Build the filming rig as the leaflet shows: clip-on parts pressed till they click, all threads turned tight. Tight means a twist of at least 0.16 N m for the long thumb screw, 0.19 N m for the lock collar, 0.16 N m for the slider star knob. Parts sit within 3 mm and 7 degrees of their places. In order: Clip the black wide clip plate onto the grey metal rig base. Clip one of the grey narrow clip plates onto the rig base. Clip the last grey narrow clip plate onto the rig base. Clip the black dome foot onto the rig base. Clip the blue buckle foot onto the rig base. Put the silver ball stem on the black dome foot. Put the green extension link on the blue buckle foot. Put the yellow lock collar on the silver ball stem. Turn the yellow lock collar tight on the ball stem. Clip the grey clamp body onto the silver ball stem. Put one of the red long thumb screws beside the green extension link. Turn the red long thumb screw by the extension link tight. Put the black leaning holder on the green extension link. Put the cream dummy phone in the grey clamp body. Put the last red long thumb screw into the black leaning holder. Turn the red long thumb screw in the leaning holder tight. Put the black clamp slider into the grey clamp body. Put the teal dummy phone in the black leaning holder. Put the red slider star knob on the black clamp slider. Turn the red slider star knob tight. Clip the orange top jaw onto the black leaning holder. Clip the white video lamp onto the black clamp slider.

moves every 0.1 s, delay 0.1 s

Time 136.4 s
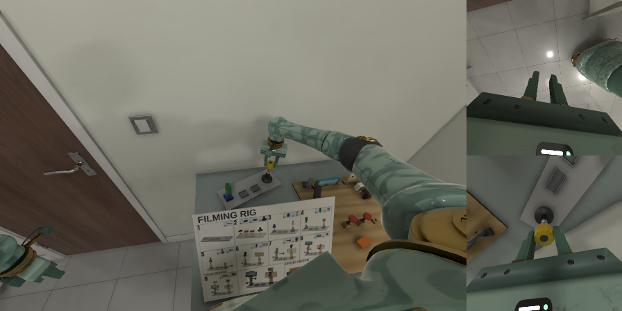C541 R545637387499600501404499529035e581565325 L353659283500600501596500472022e378582218

R499516498
R499517499
R500517499
R500515500
R500509500
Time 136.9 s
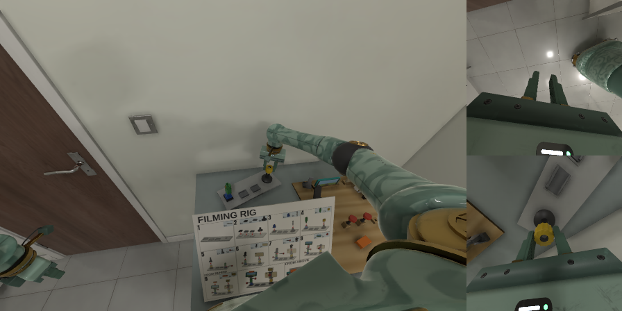C541 R545645387499600500404499529035e577569325 L353659283500600501596500472022e378582218

hold
R500500499
hold
hold
hold
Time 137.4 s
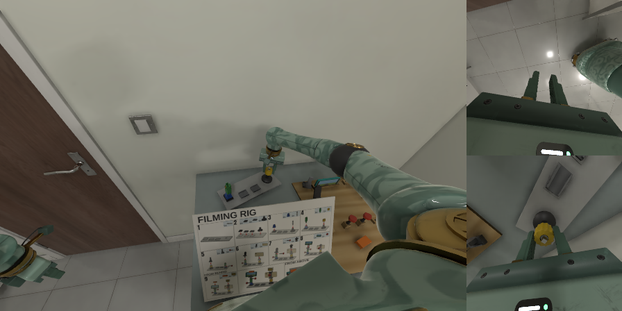C541 R545648387499600500404499529035e576571325 L353659283500600501596500472022e378582218

R501500500
R501502500
R500504500
R499504500
R500504500
R501504500501500500500
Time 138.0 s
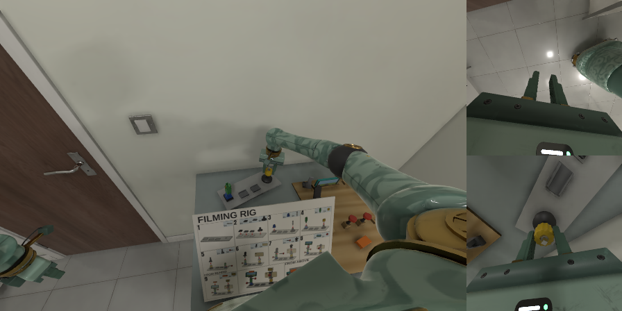C541 R545649387499600500404499529035e575571325 L353659283500600501596500472022e378582218

R501504500
R501504500
R501503500
R501502500500500500500
hold
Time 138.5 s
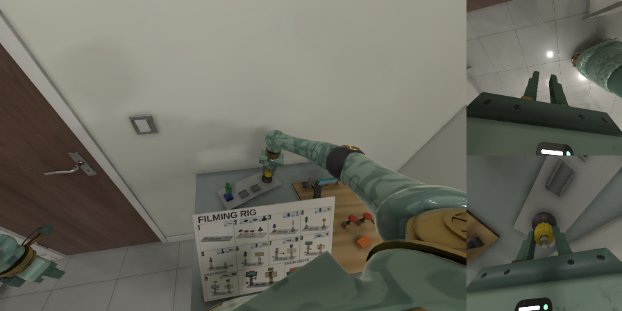C541 R545651387499600501404499529035e575572325 L353659283500600501596500472022e378582219

hold
hold
hold
hold
R500500500
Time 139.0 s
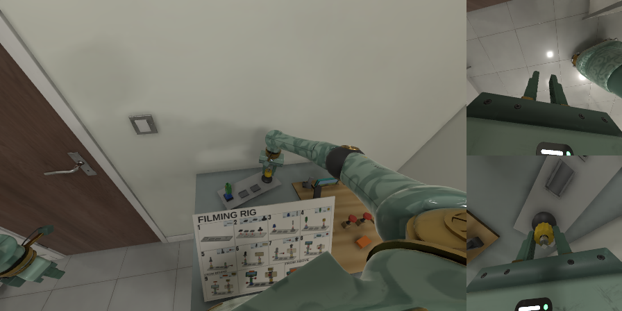C541 R545651387499600501404499529035e575572325 L353659283500600501596500472022e378583219

hold
hold
hold
R501501500500524500500
R501502500500548500500
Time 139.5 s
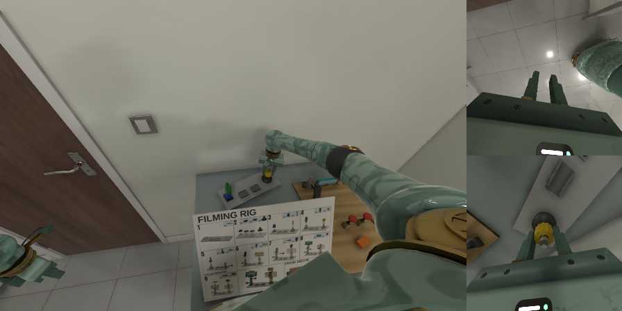C541 R545651387499600500406499533035e575572325 L353659283500600501596500472022e378582218

R501502500500556500500
R500502500500557500500
R500502500500558500500
R500502500500558500500e499497502
R500502501500557500500
